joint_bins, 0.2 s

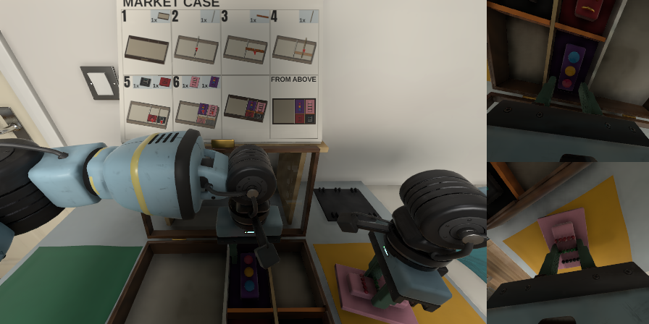R joints 138 60 -100 133 -84 86 -3, 390 -242 53, 0 0 -100, 97 -26 0, 33. L joints 132 13 -93 100 -81 87 -91, 449 -10 56, -3 0 -100, -3 100 0, 45. Torso joints 299. Base. Head 0 32. Camera 237 0 421, 85 0 -53, 0 -100 0

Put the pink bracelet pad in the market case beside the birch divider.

136 130 138 116 142 140 96 46 136 139 133 139 135 133 156 83 128 128 128 128 128 128
